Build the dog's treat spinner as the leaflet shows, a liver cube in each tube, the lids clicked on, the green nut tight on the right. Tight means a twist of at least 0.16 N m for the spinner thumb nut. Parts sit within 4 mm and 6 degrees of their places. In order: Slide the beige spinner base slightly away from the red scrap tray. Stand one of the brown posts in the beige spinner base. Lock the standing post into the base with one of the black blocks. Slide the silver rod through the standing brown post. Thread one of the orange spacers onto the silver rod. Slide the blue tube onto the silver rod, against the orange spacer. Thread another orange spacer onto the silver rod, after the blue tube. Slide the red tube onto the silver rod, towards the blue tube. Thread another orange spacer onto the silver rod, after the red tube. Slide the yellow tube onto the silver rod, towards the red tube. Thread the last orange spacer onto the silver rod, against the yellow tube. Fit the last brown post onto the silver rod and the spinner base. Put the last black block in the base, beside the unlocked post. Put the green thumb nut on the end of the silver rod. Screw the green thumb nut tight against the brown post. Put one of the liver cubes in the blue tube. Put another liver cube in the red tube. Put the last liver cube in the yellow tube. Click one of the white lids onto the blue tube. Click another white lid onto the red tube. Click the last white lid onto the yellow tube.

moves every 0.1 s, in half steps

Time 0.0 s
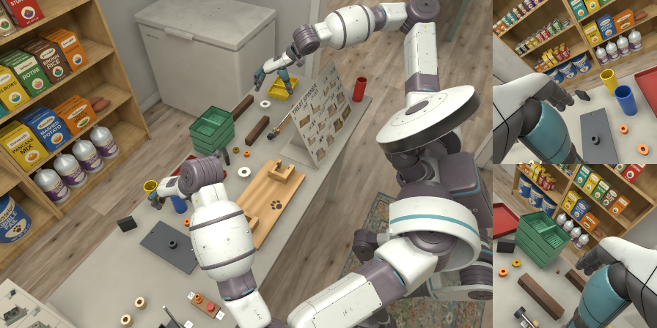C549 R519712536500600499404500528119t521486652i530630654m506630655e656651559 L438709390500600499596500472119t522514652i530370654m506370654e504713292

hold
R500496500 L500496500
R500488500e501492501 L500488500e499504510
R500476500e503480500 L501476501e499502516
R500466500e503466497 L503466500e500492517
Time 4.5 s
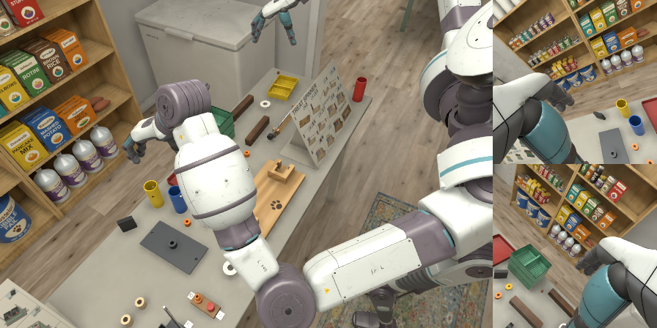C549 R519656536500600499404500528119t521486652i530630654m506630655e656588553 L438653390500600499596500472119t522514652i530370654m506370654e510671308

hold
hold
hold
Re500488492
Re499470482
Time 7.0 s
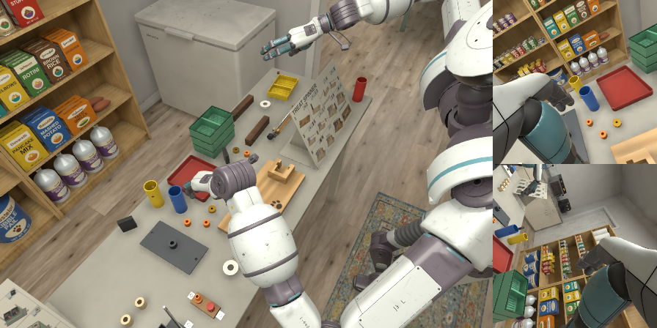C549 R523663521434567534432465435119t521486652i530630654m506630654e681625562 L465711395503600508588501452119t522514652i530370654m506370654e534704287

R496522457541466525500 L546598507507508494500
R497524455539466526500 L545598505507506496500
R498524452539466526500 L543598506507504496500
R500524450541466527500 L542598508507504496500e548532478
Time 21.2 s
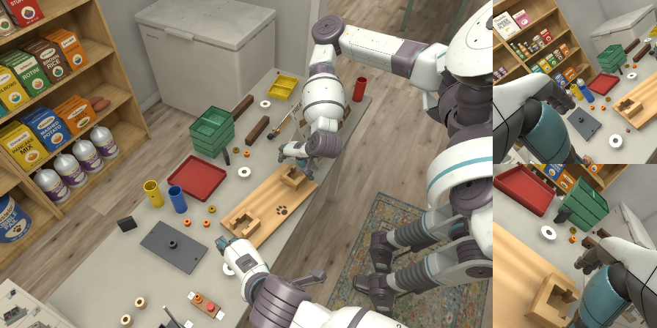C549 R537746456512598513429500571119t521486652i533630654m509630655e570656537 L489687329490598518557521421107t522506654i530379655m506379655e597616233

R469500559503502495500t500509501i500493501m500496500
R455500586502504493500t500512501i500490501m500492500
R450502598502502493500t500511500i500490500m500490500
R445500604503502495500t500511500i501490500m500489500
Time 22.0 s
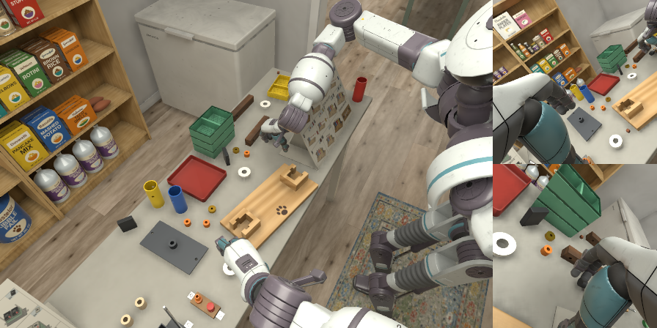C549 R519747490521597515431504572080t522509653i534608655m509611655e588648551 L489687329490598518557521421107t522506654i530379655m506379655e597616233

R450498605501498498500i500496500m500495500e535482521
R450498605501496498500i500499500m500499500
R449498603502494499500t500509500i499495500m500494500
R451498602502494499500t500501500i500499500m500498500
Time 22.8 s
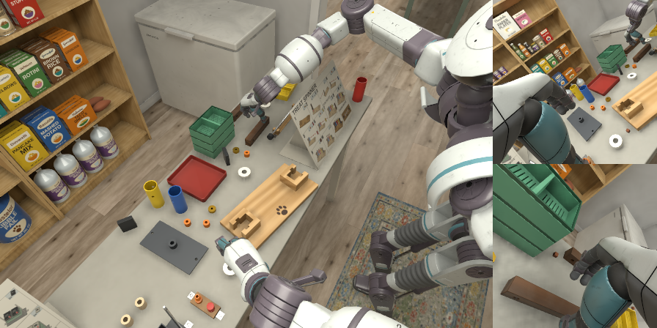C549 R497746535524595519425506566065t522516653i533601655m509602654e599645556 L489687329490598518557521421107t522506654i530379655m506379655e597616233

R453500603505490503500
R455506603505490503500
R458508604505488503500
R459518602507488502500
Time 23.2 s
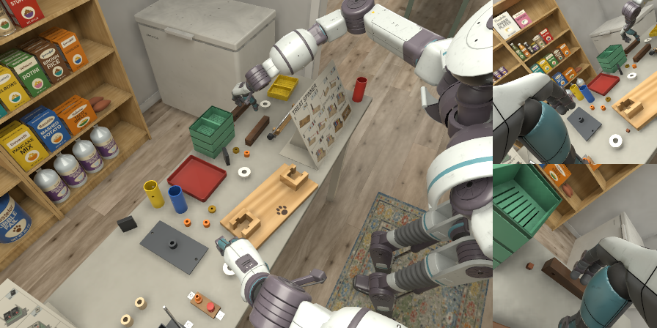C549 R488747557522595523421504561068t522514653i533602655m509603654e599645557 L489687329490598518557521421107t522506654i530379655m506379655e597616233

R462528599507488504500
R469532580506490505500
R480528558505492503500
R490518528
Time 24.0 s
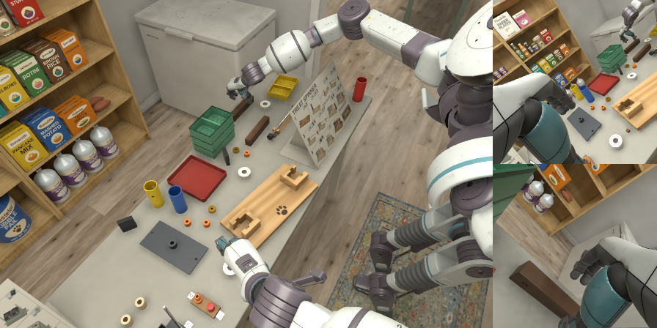C549 R481753575519594529416500555068t522514653i533602655m509603654e596650555 L489687329490598518557521421107t522506654i530379655m506379655e597616233

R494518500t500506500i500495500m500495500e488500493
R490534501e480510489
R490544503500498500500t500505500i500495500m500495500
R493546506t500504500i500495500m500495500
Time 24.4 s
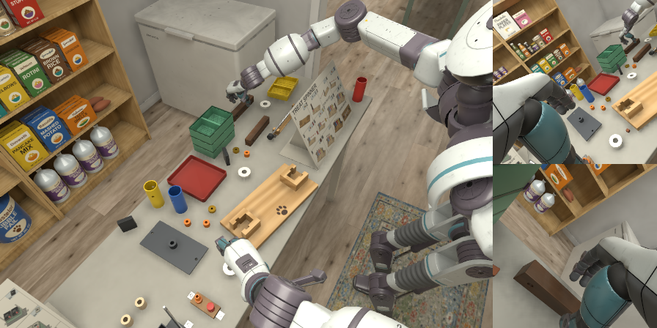C549 R479759575519594529416500554058t522519653i533597655m509598654e593652554 L489687329490598518557521421107t522506654i530379655m506379655e597616233

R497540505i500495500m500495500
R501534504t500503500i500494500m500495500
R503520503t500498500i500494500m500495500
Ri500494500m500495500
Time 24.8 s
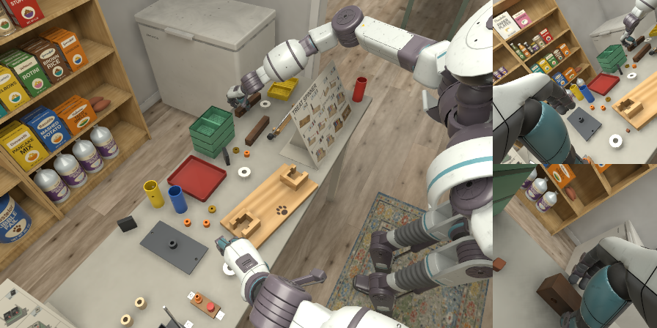C549 R479766576519594529416500554049t522521653i533590655m509591654e592656552 L489687329490598518557521421107t522506654i530379655m506379655e597616233

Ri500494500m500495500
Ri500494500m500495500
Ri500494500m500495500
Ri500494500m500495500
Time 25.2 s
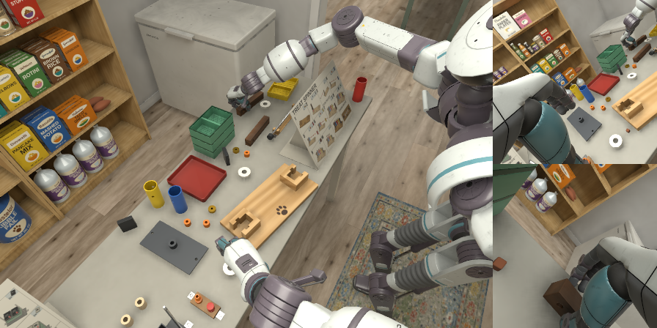C549 R479766576519594529416500554044t521519653i533583655m509585654e592656552 L489687329490598518557521421107t522506654i530379655m506379655e597616233

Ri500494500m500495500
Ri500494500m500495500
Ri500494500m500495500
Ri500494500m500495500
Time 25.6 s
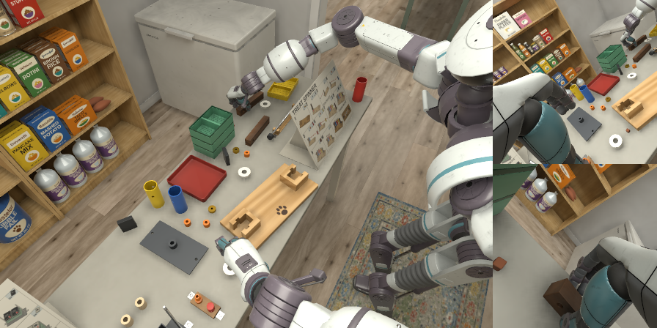C549 R479766576519594529416500554038t521519653i533576655m509580654e592656552 L489687329490598518557521421107t522506654i530379655m506379655e597616233

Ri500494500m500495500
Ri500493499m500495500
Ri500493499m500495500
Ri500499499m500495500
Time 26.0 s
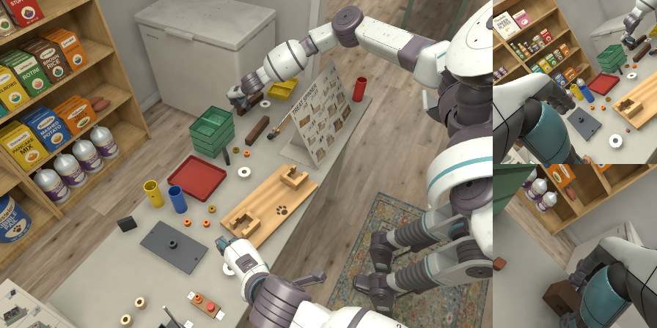C549 R479766576519594529416500554032t521519653i534568655m509573655e592656552 L489687329490598518557521421107t522506654i530379655m506379655e597616233

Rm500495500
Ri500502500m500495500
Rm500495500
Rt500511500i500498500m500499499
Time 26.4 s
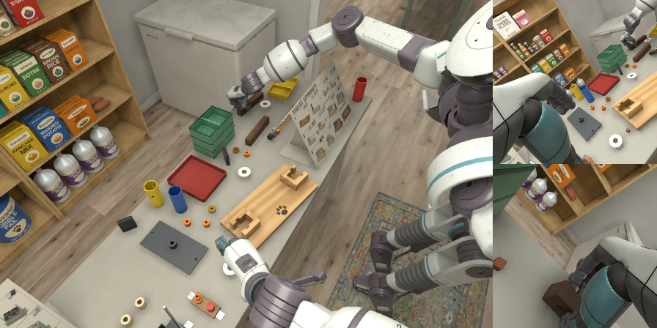C549 R479766576519594529416500554029t521518653i534570655m509567655e592656552 L489687329490598518557521421107t522506654i530379655m506379655e597616233

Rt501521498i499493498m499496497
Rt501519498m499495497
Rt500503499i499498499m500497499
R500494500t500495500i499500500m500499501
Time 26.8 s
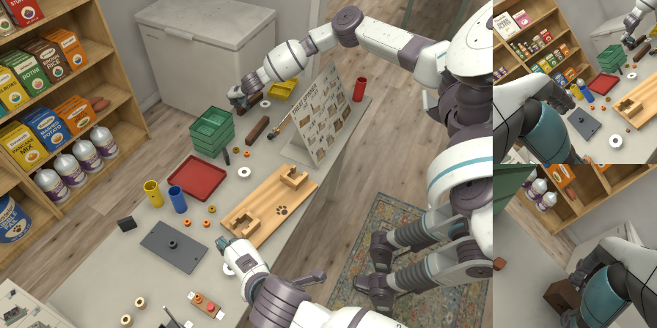C549 R479766576519594529416500554025t521523654i534570655m509568655e592656552 L489687329490598518557521421107t522506654i530379655m506379655e597616233

R497476497t500495500i500501500
R496454495t500496500i500502500m500501500
R498436494500502500500t500497500
R506434498500504500500t500497500i500504500m500504500
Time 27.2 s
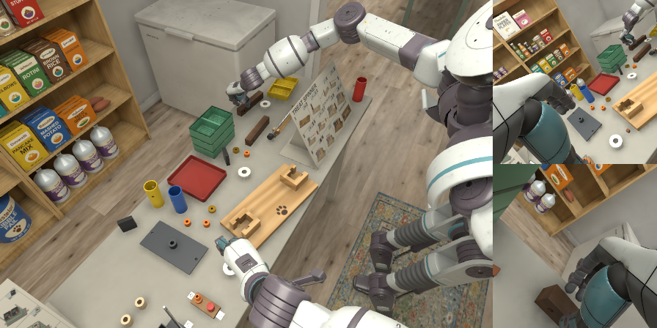C549 R479758576518594529416500554032t521517653i534571655m509568655e594652554 L489687329490598518557521421107t522506654i530379655m506379655e597616233

R533448519500510500500t500496500i500511500m500510500
R558468541499516498500t500495500i500517500m500516500 L500500500
R562500546499516498500t500493500i500519500m500519500
R546518534500512500500t500492500i500517500m500521500
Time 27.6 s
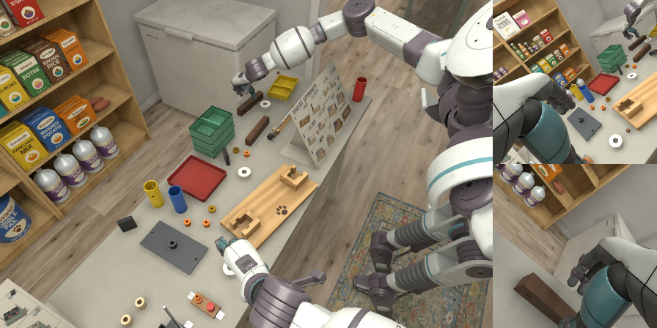C549 R488751582521594527421500562053t521512654i534587655m509583655e602649558 L489687329490598518557521421107t522506654i530379655m506379655e597616233

R526522517t500491500i500514500m500518500
Rt500493500i500510500m500513500
R498500499t500497500
hold
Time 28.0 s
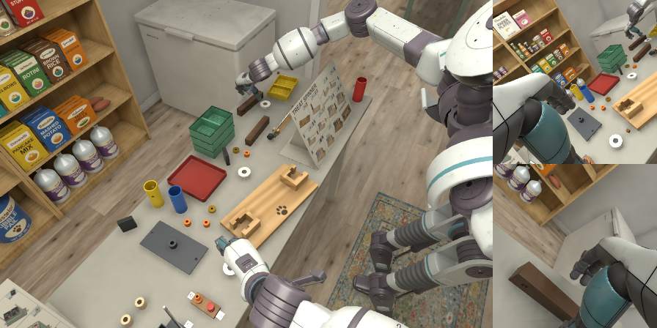C549 R491754584521594527423499563078t521503654i534602655m509602655e604650559 L489687329490598518557521421107t522506654i530379655m506379655e597616233

Rt500502500
Rt500503500
hold
Rt500503500
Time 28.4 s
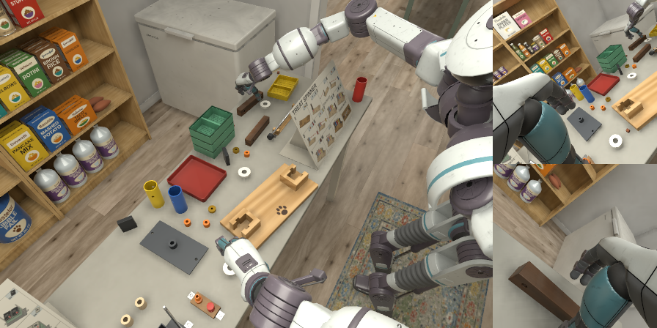C549 R491754584522594527423500564076t521506654i534602655m509603655e604650559 L489687329490598518557521421107t522506654i530379655m506379655e597616233

Rt500503500
Rt500503500
Rt500503500
Rt500503500
Rt500501500i500499500m500498500
R496514501t500503500i500496500m500495500e490500495
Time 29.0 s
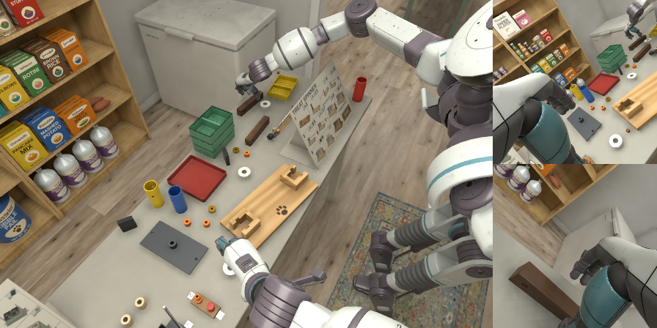C549 R491754584522594527423499563071t521510654i534602655m509602655e604650559 L489687329490598518557521421107t522506654i530379655m506379655e597616233

R494530502t500504500i500495500m500494500
R492542502i500495500m500494500
R497546505500498500500t500504500i500495500m500494500
R499540504t500504500i500495500m500494500
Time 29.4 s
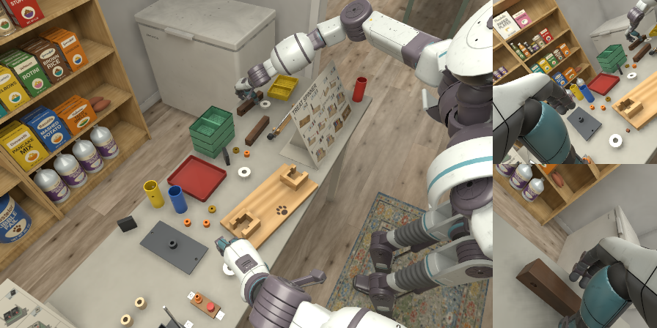C549 R490762584522594527422500563060t521514654i534596655m509594655e600653557 L489687329490598518557521421107t522506654i530379655m506379655e597616233

R504534505t500504500i500494500m500494500
R502522501t500505500i500494500m500494500
Rt500505500i500494500m500494500
R500502500t500505500i500494500m500494500
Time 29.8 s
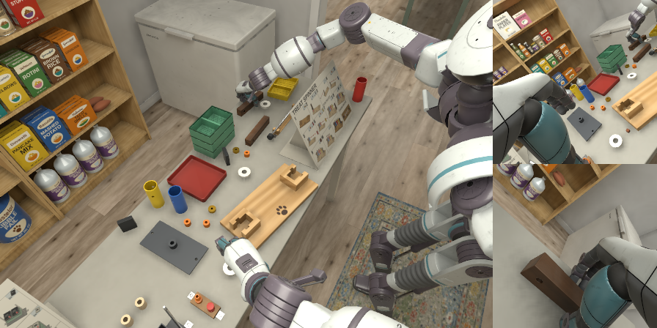C549 R490766585521594527422500563049t522519654i534589655m509587655e599655556 L489687329490598518557521421107t522506654i530379655m506379655e597616233

Rt500505500i500494500m500494500
Rt500505500i500494500m500494500
Rt500506500i500494500m500494500
Rt500506500i500494500m500494500
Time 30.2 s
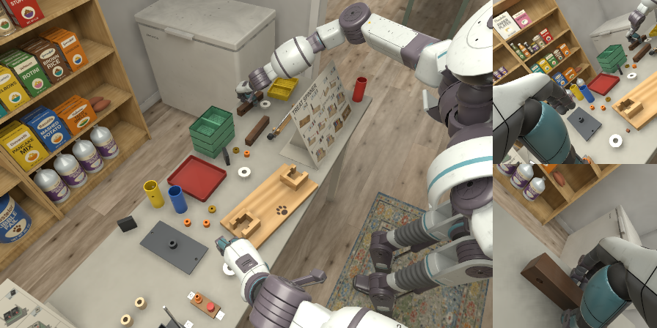C549 R490766585521594527422500563034t522526654i534581655m509580655e599655556 L489687329490598518557521421107t522506654i530379655m506379655e597616233

Rt500506500i500494500m500499500
Rt500506499i500494499m500501499
Rt500506499i500493499
Rt500508498i499495498m500494498
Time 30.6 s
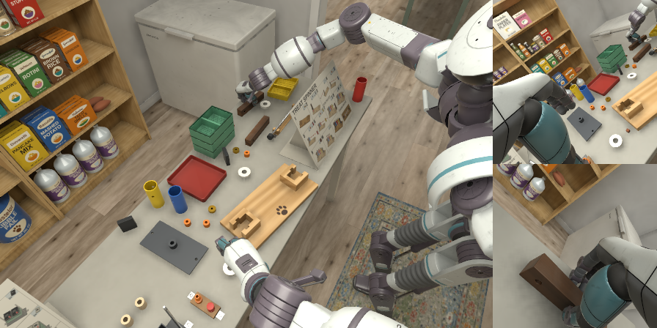C549 R490766585521594527422500563028t522530653i534577655m509579654e599655556 L489687329490598518557521421107t522506654i530379655m506379655e597616233

Rt501517496i498491497m500489497
Rt502526493i498487495m499486495
Rt503527493
Ri498487496
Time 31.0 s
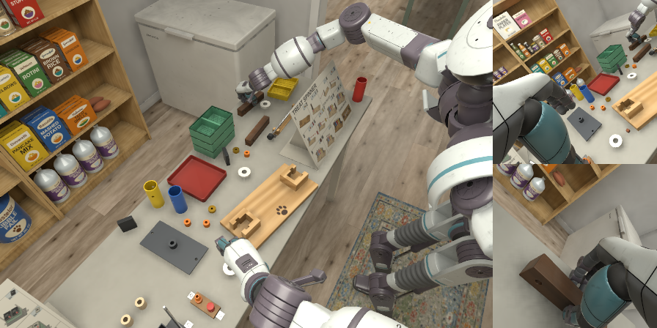C549 R490766585521594527422500563024t522531653i534576654m509576654e599655556 L489687329490598518557521421107t522506654i530379655m506379655e597616233

hold
Rm500488495
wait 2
R500468500
R499436496
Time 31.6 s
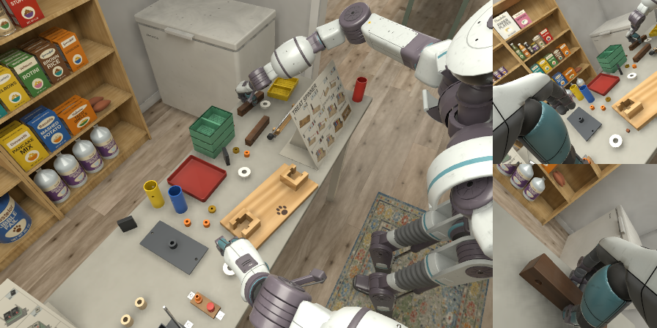C549 R490766585521594527422500563024t522531653i534576655m510576654e600655557 L489687329490598518557521421107t522506654i530379655m506379655e597616233

R492408486498496507500
R488406468495490512500
R481408449491484519500e550460521
R472418435489478526500
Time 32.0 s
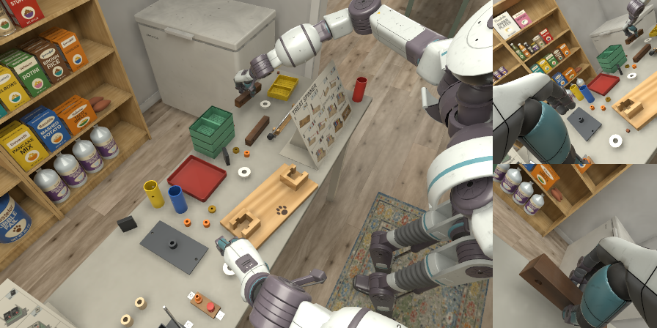C549 R488746579512596526419495558024t522531653i534576655m510576654e608647561 L489687329490598518557521421107t522506654i530379655m506379655e597616233

R467430424488474529500
R466438420486474531500
R467442418486472531500
R469444415486472529500
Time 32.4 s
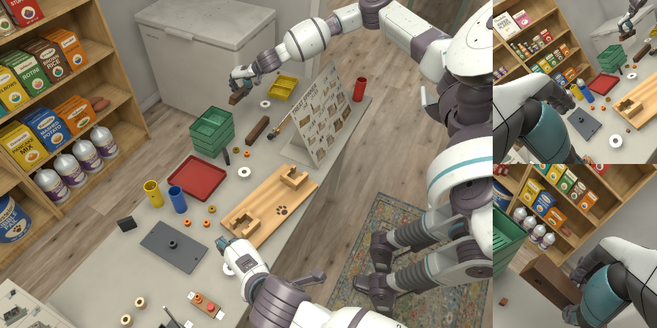C549 R480732563487598518412481543024t522531653i534576655m510576654e618645564 L489687329490598518557521421107t522506654i530379655m506379655e597616233

R470448413483470528500e529500508
R470450411483470528500e523500506
R471452410481470527500
R473454408480470525500
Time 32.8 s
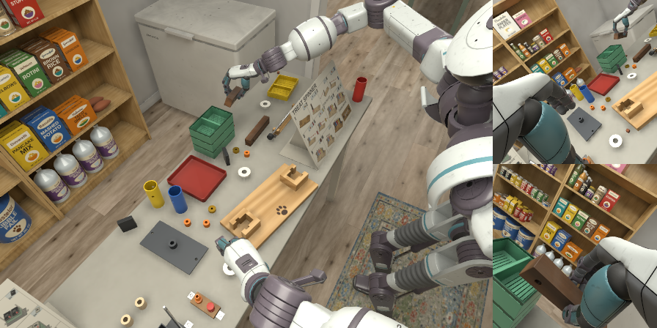C549 R473721544467594502409468527024t522531653i534576655m510576654e622645565 L489687329490598518557521421107t522506654i530379655m506379655e597616233

R477458409480470523500
R478462404477470521500
R479468402474470518500
R483476401471470515500
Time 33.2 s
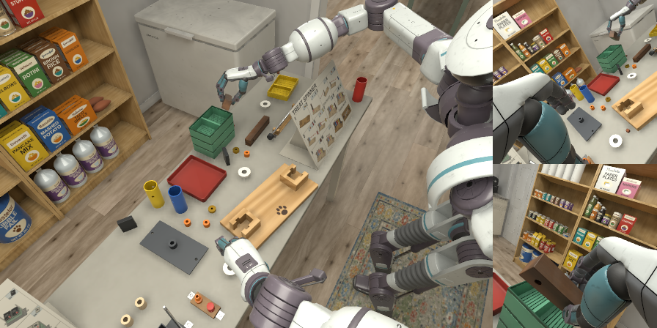C549 R468713524456588481410458514024t522531653i534576655m510576654e622648565 L489687329490598518557521421107t522506654i530379655m506379655e597616233

R485482398469470513500
R486490398467470510500
R488498395464470506500
R490498395463472503500
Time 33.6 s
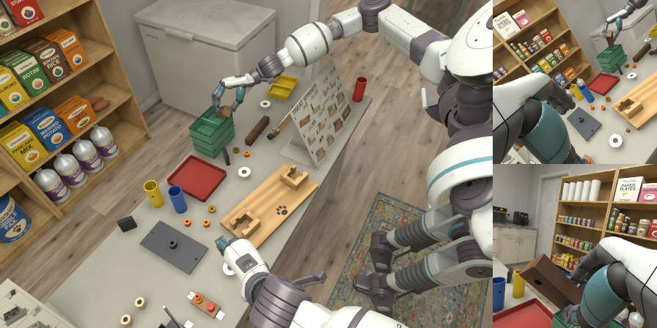C549 R466710502457577453411454506024t522531653i534576655m510576654e615648563 L489687329490598518557521421107t522506654i530379655m506379655e597616233

R494504393463472501500
R496506395463470496500
R498510394467468493500
R500508394468468491500e417482460
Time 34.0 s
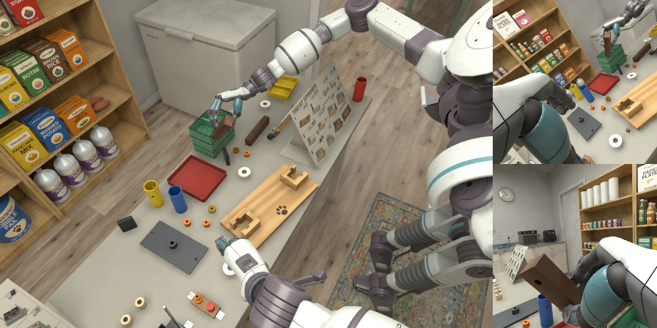C549 R466710479471563428410456498024t522531653i534576655m510576654e600644557 L489687329490598518557521421107t522506654i530379655m506379655e597616233

R504512393469466486500e414492455
R506514394470464484500
R508514393473462481500
R510514393477460478500
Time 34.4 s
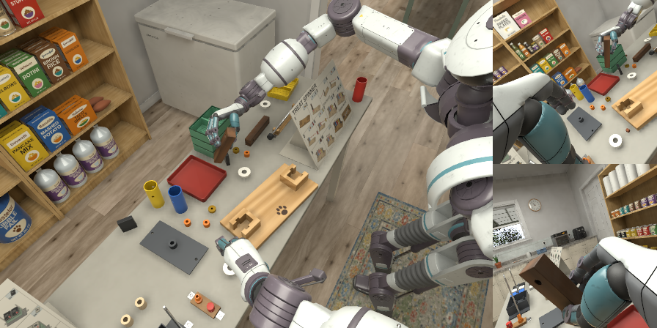C549 R468712457497548412408464484024t522531653i534576655m510576654e582642547 L489687329490598518557521421107t522506654i530379655m506379655e597616233

R514514392480458475500
R518518392483456472500
R520520392487454470500
R521522394489454470500
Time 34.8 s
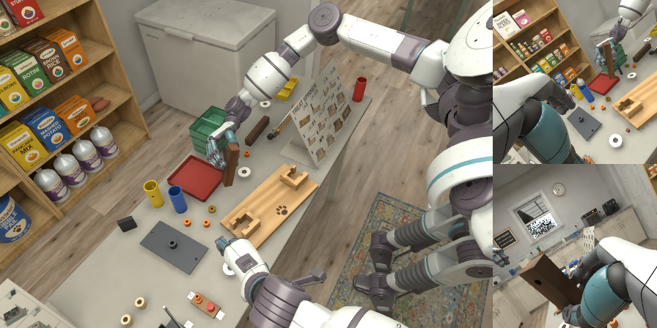C549 R473715435533534412411478459024t522531653i534576655m510576654e563643530 L489687329490598518557521421107t522506654i530379655m506379655e597616233

R522526398492454467500
R524532403496456466500
R521546417500460471500
R516558435501468477500
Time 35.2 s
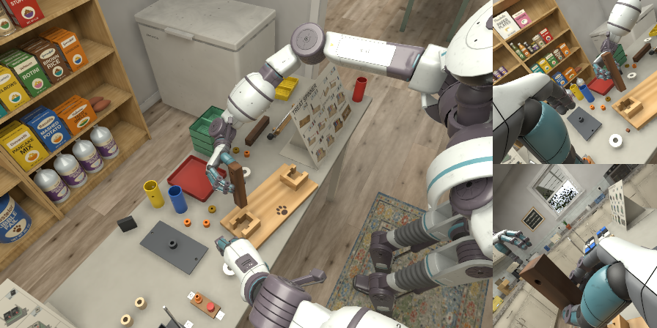C549 R479721416564519426425495434024t522531653i534576655m510576654e546649508 L489687329490598518557521421107t522506654i530379655m506379655e597616233

R508560464502482487500
R503552489
R502530501500500500500
hold
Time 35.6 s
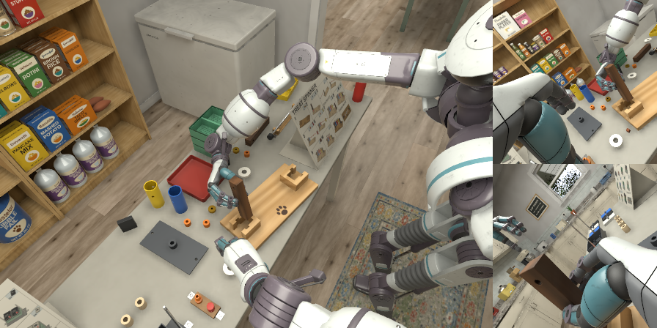C549 R481732411571516432431501428024t522531653i534576655m510576654e542658499 L489687329490598518557521421107t522506654i530379655m506379655e597616233

R500498500
Rt504527492m498487495
hold
hold
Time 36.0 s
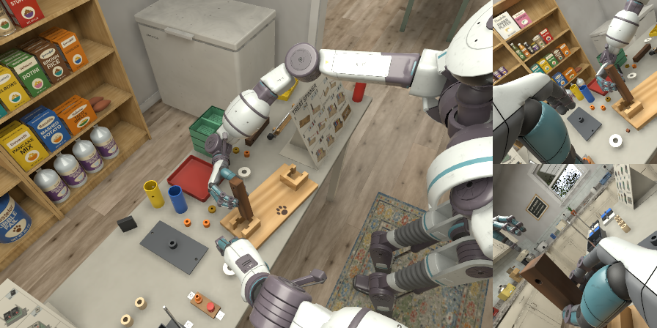C549 R481732411571516432431500428024t522531653i534576655m509576654e542658499 L489687329490598518557521421107t522506654i530379655m506379655e597616233

R498502501
R499504498
R498508494
R497508490
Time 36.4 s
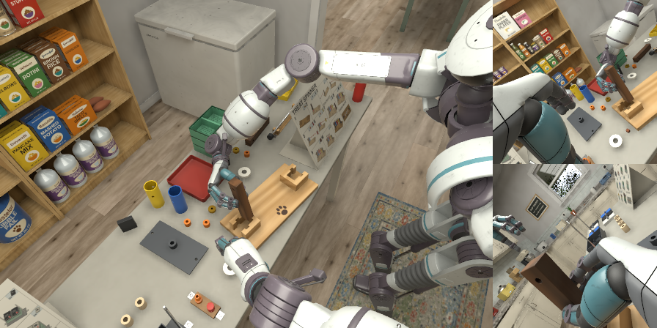C549 R481732411571516432431500428024t522531653i534576655m508576654e542659498 L489687329490598518557521421107t522506654i530379655m506379655e597616233

R497510490
R500510494499500502500
R499510496
R499510498
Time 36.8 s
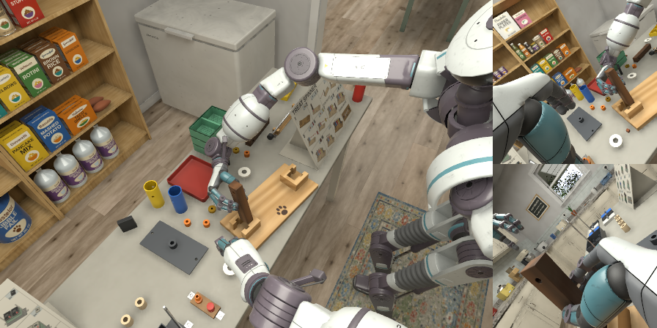C549 R480735409571516432431499428024t522532653i534576655m508576654e542662497 L489687329490598518557521421107t522506654i530379655m506379655e597616233

R498508499
R498506501502500499500
R499502502
R501498502503500503500t502526492
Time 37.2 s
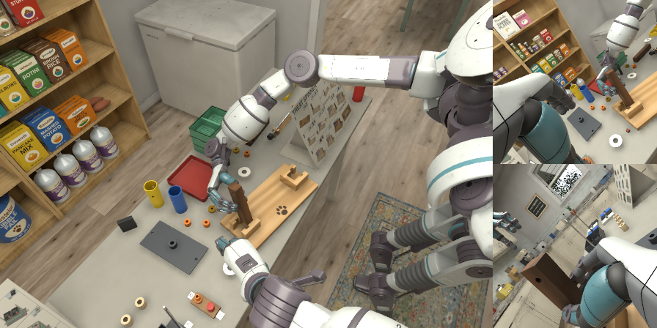C549 R480736409571517432431500428024t522532653i534576655m508576654e542662496 L489687329490598518557521421107t522506654i530379655m506379655e597616233

R502498499504500507500
R505496496507500508500
R507498494509500508500
R507498494509500508500
